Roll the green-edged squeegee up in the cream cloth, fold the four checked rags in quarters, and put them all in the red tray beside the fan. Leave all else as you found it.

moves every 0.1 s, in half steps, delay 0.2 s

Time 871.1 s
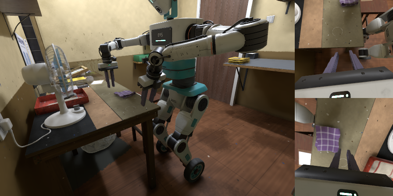C522 R426576499498600498423497436025e434504574 L492576420479590537578493562044e576502368

R498504510478490519500 L480500535
R498502512478490518500 L480500535500502500500
R498502512478492518500 L482500536
R498502512478492518500 L480500535499502502500
R500502513478490518500 L480500537e463498503
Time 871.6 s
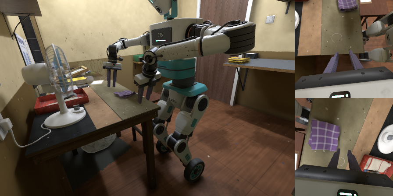C522 R426576502483596478431473433032e442504589 L487576429479590537579494561044e567503368

R498500510478490519500 L481500538e460494504
R498500510478492519500 L482500536500502500500
R498500512478492518500 L480500535
R500498513478492518500 L480500535499502502500
R500498513478492519500 L480500535
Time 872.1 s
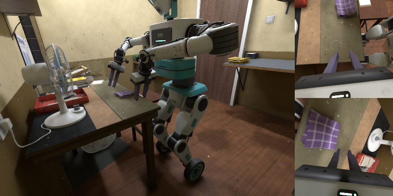C522 R425577505469585457444448436032e455502605 L482576440479590537580495560044e557503369

R500498511478492519500 L479502539499502502500
R498498510478490518500 L476504540
R498498512478490518500 L476504542
R501498515480492518500 L476504542499502502500
R514500518484496515500 L480504537
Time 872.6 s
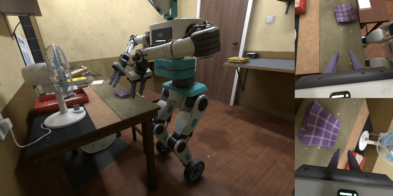C522 R425576508460568438460427445032e467497614 L476577450478591536581496559044e545505372

R526500523484500513500 L484504530
R529500524485502511500 L486502527
R531500525488504510500 L486502525
R532502523488504508500 L486502525499502502500
R531504525488506508500e566524517 L487502523e479498511
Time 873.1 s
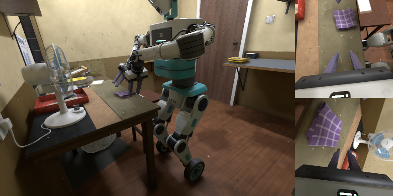C522 R430576514453552429471415457032e479497620 L471578459478591536582497558044e534506377

R532506527488506508500e529496507 L487502523e479496511
R540506534485506511500e474466495 L482504530
R556502538480506514500e427462479 L477506538499502502500
R570500535481508512500e402486465 L476506542
R577504529488510508500e397522457 L477506545
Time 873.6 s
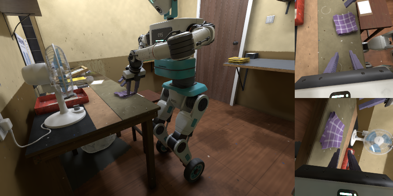C522 R440577523443538427478407470032e488498623 L467579467478590536582497557044e527506382

R577508529493512508500e404556449 L475504544499502502500
R574512530493514506500e424588446 L475504544
R573514528493514506500e453608450 L475506544
R569514522495514509500e483618455 L475508544
R552524503495518509500e507624458 L474510541
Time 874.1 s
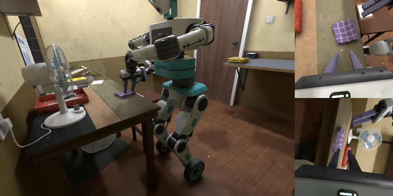C522 R461579531434526430482403482032e464506612 L460580479477591536583499556044e516508391

R532538482495522507500e527622457 L474510541499502502500
R519544471495522507500e541606464 L474512541
R514542469495520507500e551586472 L474512541
R502530473497514503500e539550487 L474512541
R485516477500508500500e519514501 L474510541
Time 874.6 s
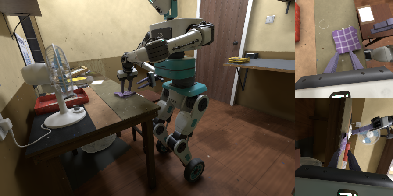C522 R472588529420517442486401490032e467538600 L453583491477591536584499555044e508511402

R475510480e510498508 L474512541502502501500
R475508480501502498500e508496507 L476512542
R480506484e503498503 L478508535499500502500
R487504489500500500500 L484506524
R494502493 L493504512
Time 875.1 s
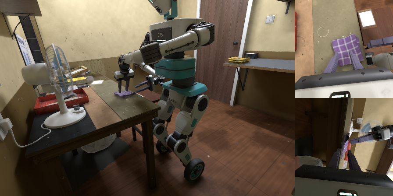C522 R468592523416516447487401492032e473544600 L446586503478590537584499554044e502514414

hold
hold
hold
R498500499 L495508502
R496500499 L492516505
R496500499 L493520508
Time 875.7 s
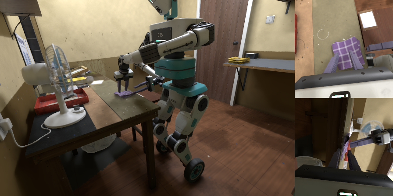C522 R467592522417516447487401492032e473544599 L445587505477590536584500554044e500514418

R496500499 L493518508
R497500497 L491518507
R497502497 L492518505
L494510504
R498500499
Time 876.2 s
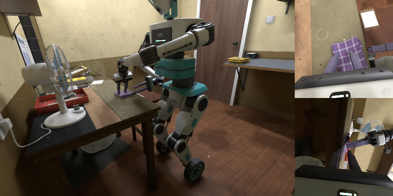C522 R466592521417516447487401492032e473544599 L443592507477590536584500554044e500517421

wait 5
L500502500
L500504500
hold
L502504501
L506504502
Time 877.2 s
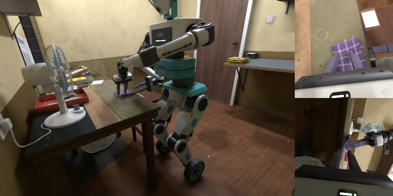C522 R465592521417516447487401492032e473544599 L442593507477590536584500554044e500518422

L511504506
L515506510
L519506512
L523506513
L523506513
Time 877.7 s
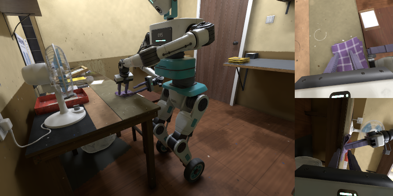C522 R465592521417516447487401492032e473544599 L444593509476590536584500554044e500518422

L524506516
L524506516
L525506514
L523506513
L521506512
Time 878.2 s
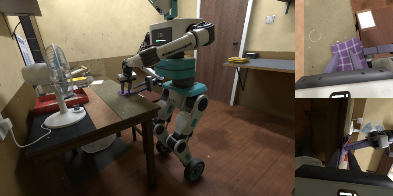C522 R465592521417516447487401492032e473544599 L449593512476590536584500554044e500518422

L517506511
L512506507
hold
hold
hold
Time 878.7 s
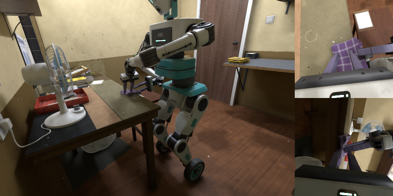C522 R465592521417516447487401492032e473544599 L453593515476590536584500554044e500519423

R500500500500500500495
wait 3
R500500500500500500495
hold
R500500500500500500495
hold
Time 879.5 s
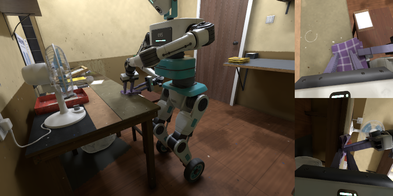C522 R465592521417516447487401492022e473544599 L453593515476590536584500554044e500519423

R500500500500500500495
hold
R500500500500500500497
hold
R500500500500500500497
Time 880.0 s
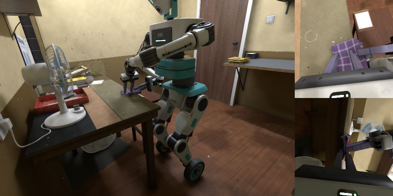C522 R465592521417516447487401492012e473544599 L453593515477590536584500554044e500519423

hold
hold
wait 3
R499502502
hold
R500502500
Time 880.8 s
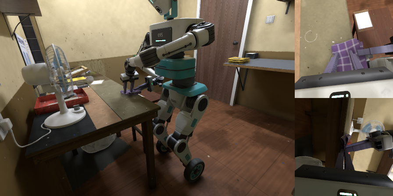C522 R465593521417516447487401492004e473544599 L453593515477590537584500554044e500519423

R500502500
hold
R502502501
hold
hold
hold
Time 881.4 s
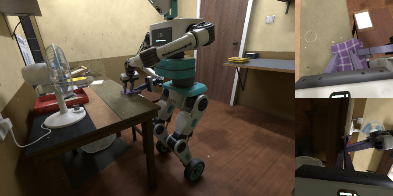C522 R466593521417516447487401492004e473544599 L453593515477590537584500554044e500519423

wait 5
L503500497
L504490495
L503480493500502500500
L505470487
L509466469501500498500
L516462453501496498500
